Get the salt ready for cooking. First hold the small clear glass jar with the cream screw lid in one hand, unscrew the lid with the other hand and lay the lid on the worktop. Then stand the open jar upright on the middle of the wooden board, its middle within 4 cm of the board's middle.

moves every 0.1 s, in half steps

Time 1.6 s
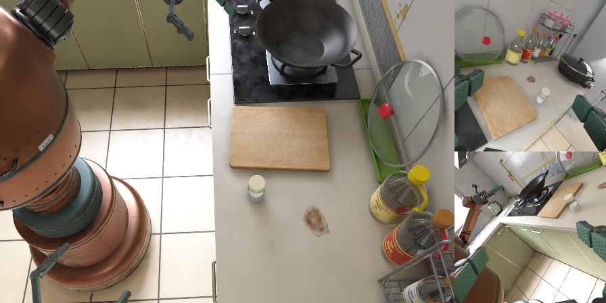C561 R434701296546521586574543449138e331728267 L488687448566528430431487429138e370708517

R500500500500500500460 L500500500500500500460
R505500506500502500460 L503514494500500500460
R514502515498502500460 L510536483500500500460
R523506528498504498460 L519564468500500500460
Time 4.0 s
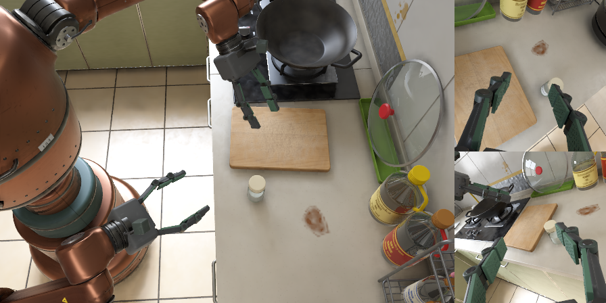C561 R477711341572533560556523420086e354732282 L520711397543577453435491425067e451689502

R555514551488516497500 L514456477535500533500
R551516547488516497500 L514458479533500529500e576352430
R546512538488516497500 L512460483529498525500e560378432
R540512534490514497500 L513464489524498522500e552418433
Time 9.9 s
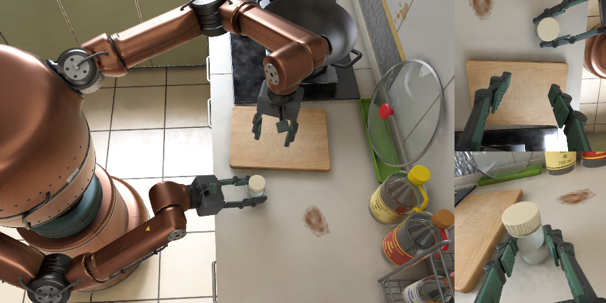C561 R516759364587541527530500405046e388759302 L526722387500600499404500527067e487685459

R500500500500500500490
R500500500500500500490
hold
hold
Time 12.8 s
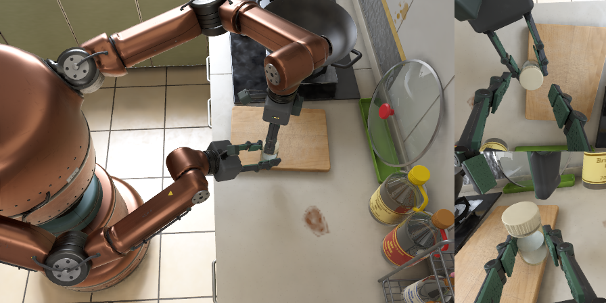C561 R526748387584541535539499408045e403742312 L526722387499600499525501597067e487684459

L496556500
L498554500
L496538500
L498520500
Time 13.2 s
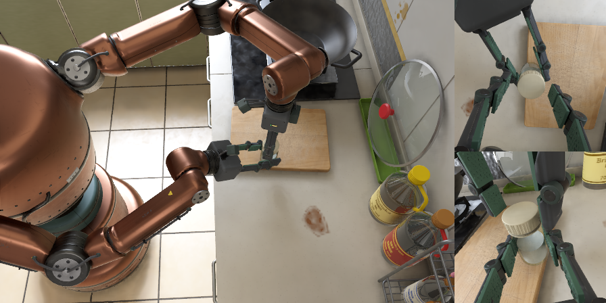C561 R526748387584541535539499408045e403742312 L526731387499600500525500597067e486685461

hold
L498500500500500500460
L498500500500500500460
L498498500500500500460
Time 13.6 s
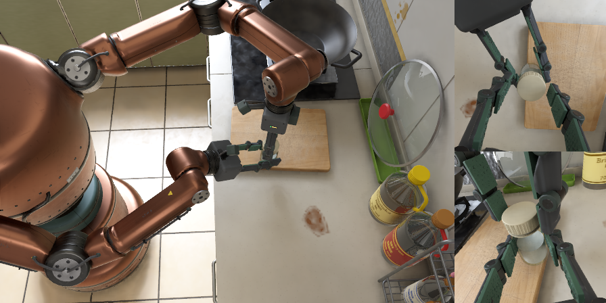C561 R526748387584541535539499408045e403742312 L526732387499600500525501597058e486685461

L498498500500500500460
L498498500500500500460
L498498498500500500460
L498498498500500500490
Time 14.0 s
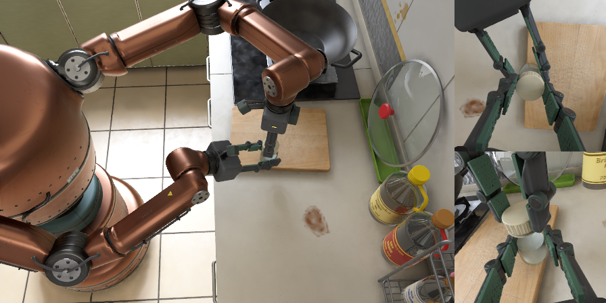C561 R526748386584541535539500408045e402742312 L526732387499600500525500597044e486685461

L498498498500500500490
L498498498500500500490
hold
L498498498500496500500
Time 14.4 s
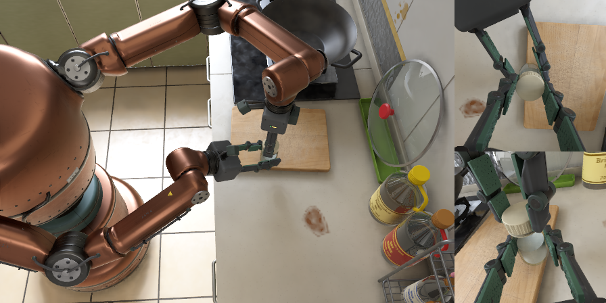C561 R526748386584541535539500408045e402742312 L526732387499600500525500597044e486685461

L498498498500472500500
L500498498500442500500
R500498500500502500500 L500498496500402500500
L500498498500370500500
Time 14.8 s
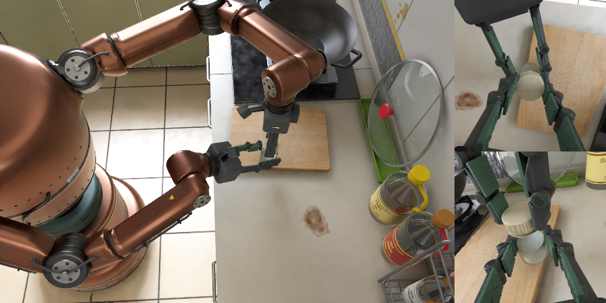C561 R526748386583541538542500409045e402741311 L526732387499600500504500600043e486685461

L500498498500352500500
L498498500500346500500
L498498500500348500500
L498498500502348500500
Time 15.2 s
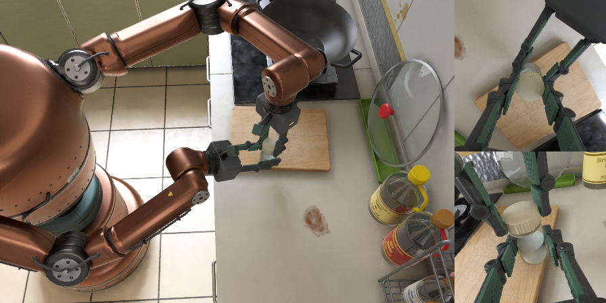C561 R526748387584541535539500408045e402742312 L526732387500600500430500571043e486685461

L498498498502348500500
L498498500502348502500
L498498500500348502500
L498498500500348502500e498492500
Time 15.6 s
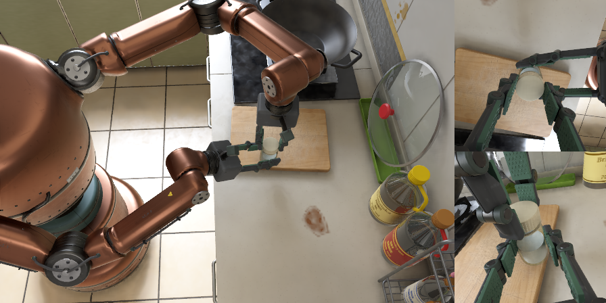C561 R526748387584541536539500408045e402742312 L526732387500600500400500496043e486685461

L496498500500348502500
L496498498500350502500
L496498498500350502500
L496498498500350502500
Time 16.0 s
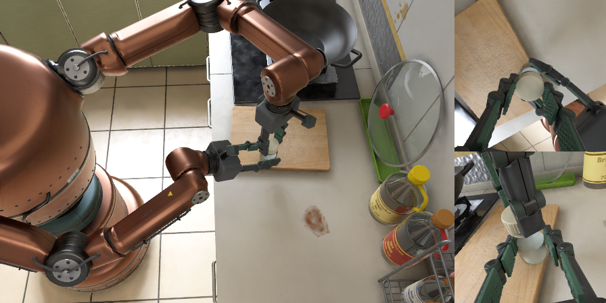C561 R526748387584541536539500408045e403742311 L526731387501600500435500424043e486684462

L496498498500348502500
L496498498500348502500
L496498498500348502500
L496498498498348502500
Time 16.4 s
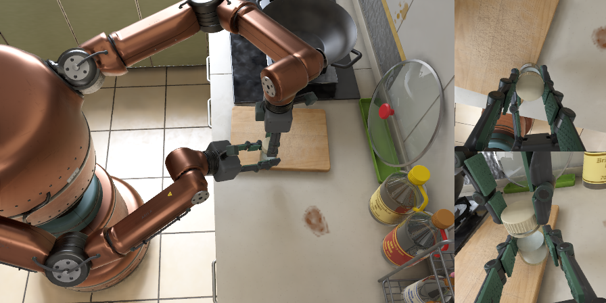C561 R526748387584541535539500408045e402742311 L526731387501600500513500401043e486683461

L496498496498348502500
L496498496498348502500e498492500
L496498496498350502500
L496498496498350502500
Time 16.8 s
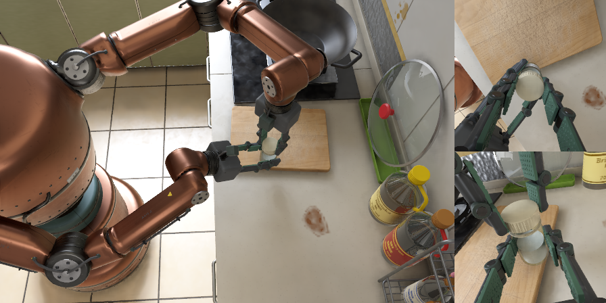C561 R526748386584541535539499408045e402742311 L526731387500600501582500443043e485683461

R500498502 L496498496498350502500
L496496496498356500500
L498490498498394500500
L498478498
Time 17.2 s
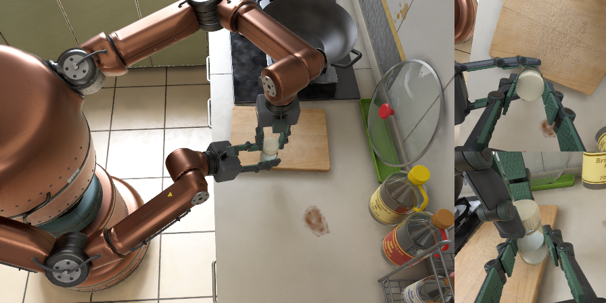C561 R526748386584540535539500408045e402743311 L526731387500600500599500516043e485682461

L498464498
L498456498500492500500
L498464498
hold
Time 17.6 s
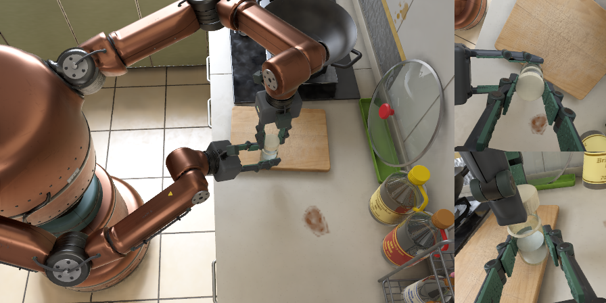C561 R526748387584541535539500408045e403742312 L526725387500600500596500526043e485681461

hold
L500496498500500500500
hold
hold
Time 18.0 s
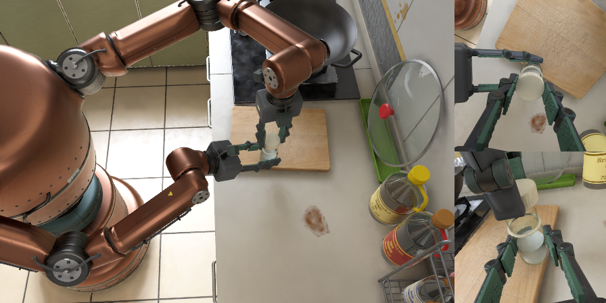C561 R526748387584541535539500408045e403742312 L526725387500600500596500526043e486681460

L502496476500504500500
L503496449500510500500
L506500415500518500500
L510508395500524500500
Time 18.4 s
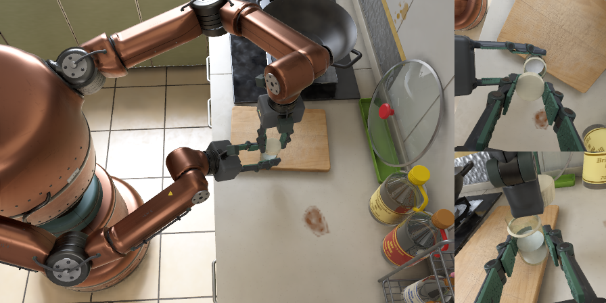C561 R526748387584541535539500408045e403742312 L527724381499600500598501522043e488682454

L511528384500532498500
L511552384500536498500
L508582399500536498500
L506604419500534498500
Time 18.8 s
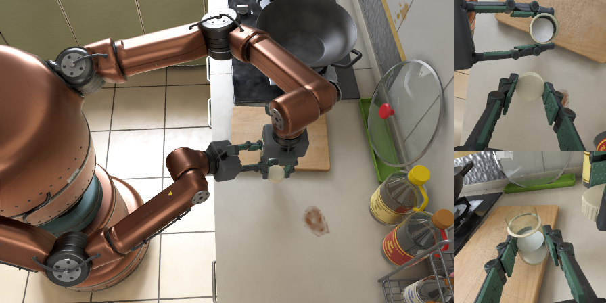C561 R526748387584541535539500408045e403742312 L528731363499600500600501504043e494687439

L504618443498532498500
L502624464498528498500
L500616478498522498500
L499602488498518500500
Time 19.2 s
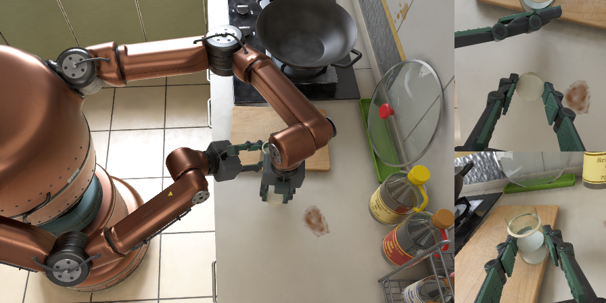C561 R526748387584541535539500408045e403742312 L529750355500600500599500488043e496695434

L497580494498512500500
L498560498500510500500
L498538500
hold
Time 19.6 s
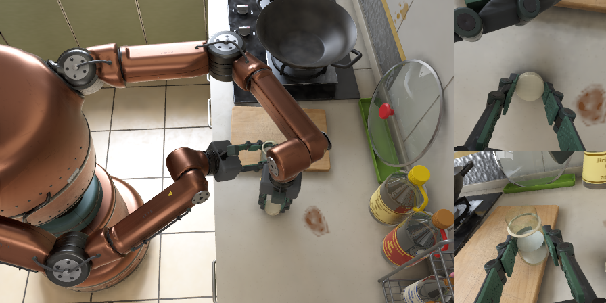C561 R526748387584541535539500408045e403742312 L529761354499600500598501482043e496700434

hold
hold
hold
hold
L498500500500500500523
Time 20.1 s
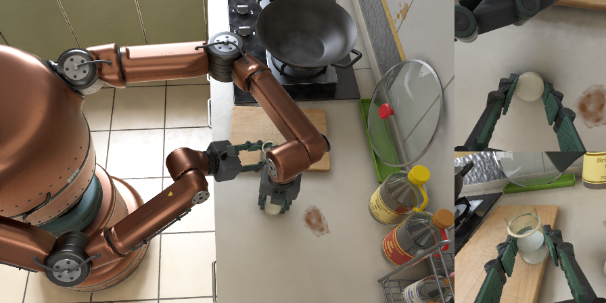C561 R526748387584541535539500408045e403742312 L529762354500600500598500482043e496700434

hold
hold
hold
hold
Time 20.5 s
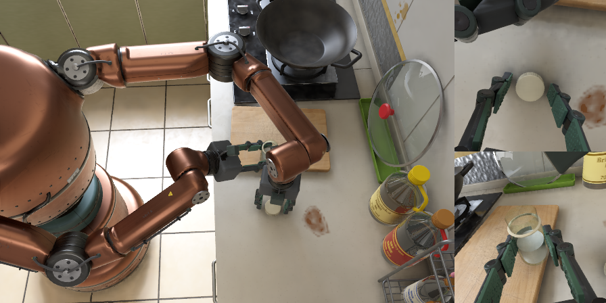C561 R526748387584541535539500408045e403742312 L529762354500600500598500482067e496701434

hold
R503498512e505486506 L500488500
R511498533500498500500e518466516 L500468500
R522496558e531442531 L500444498498500498500
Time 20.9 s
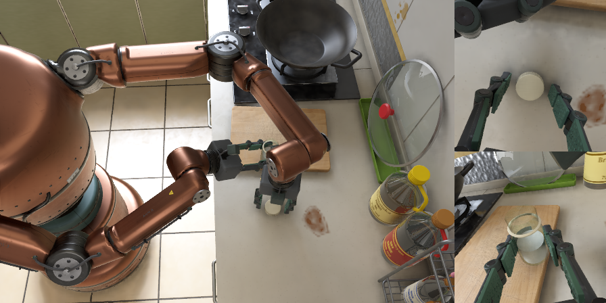C561 R526748388584541536539500408045e403740312 L529761354500600500598501482067e496700434

R530496579500496500500e541422546 L500424500495500492500
R537498593500494500500e544410562 L500412500493500489500
R540502599500494500500e542406578 L500400500492500485500
R535510591500492500500e531424585 L500398500492500483500
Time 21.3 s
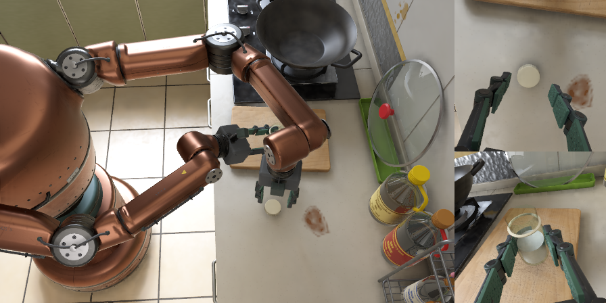C561 R532748402583541538542500409045e410727321 L529748354505600497598495482067e495694436

R529524573500490498500e516454583 L500406498492500485500
R521534548500490498500e504486566 L500426498493500487500
R513538527500492498500 L500454498
R505532510
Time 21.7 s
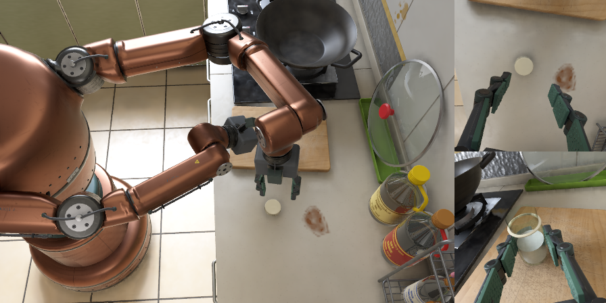C561 R536753412581541542546500411045e412722333 L529735354512599493597486482067e494689439

hold
R498508500500498500500
hold
hold
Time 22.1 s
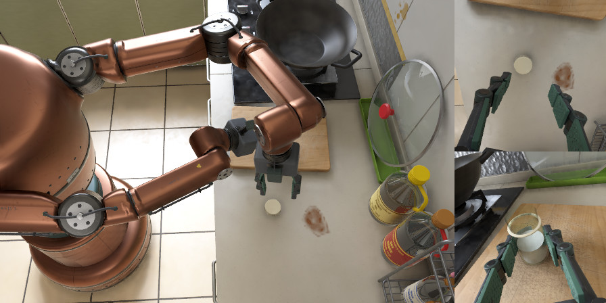C561 R537755412581541543547500412045e412723334 L530734354513599493597486482067e494689439

hold
L498500500
R500502500500500500532
hold
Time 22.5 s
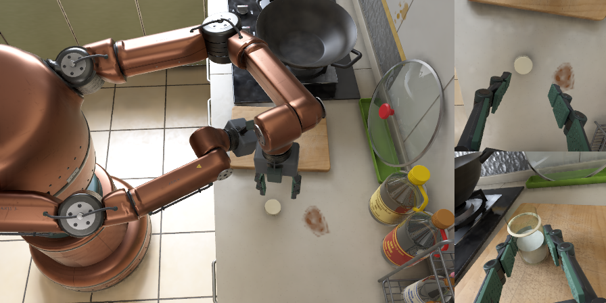C561 R537755412580541543547499412049e412724334 L529735354513599493597486482067e494689439

hold
hold
hold
R498498500
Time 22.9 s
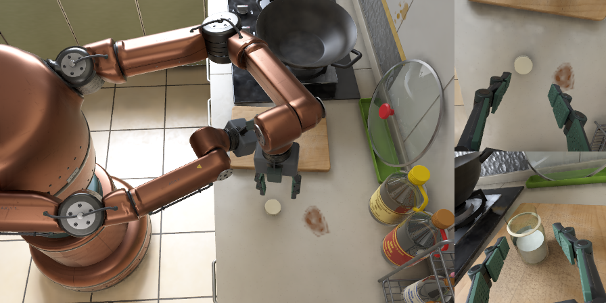C561 R537755412580541543547500412077e412724334 L529735354513599493597486482067e494689439

hold
hold
R489492495500500500509
R475484486
R455474476
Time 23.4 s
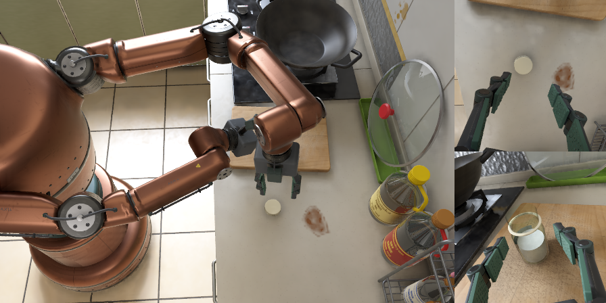C561 R535754412581541543547500412083e412724332 L530735354513599493597486482067e494689439

R438464466
R426454461
R421444455
R423440457
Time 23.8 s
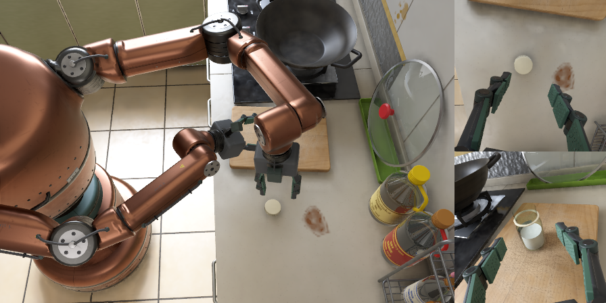C561 R525748406581540543547499412086e410726316 L529735354513599493597486482067e494689439

R430442463
R447452471
R466470483
hold
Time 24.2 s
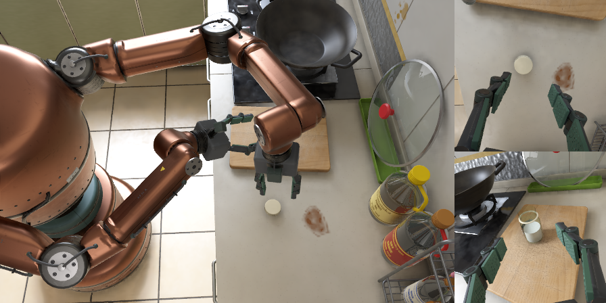C561 R516740401581540543547499412086e408726306 L529735354513599493597486482067e494689439

hold
hold
hold
hold
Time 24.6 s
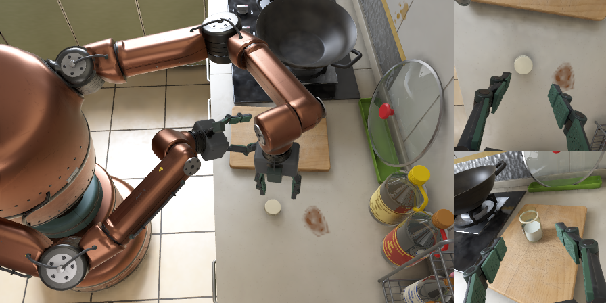C561 R515740401580541543547500412086e407726305 L529735354513599493597486482067e494689439

hold
hold
hold
hold
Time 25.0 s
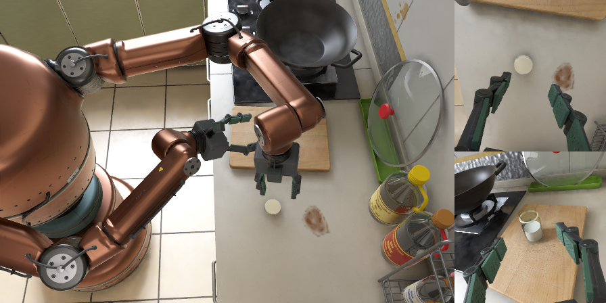C561 R515740401580541543547500412086e407726305 L529735354513599493597486482067e494689439

done
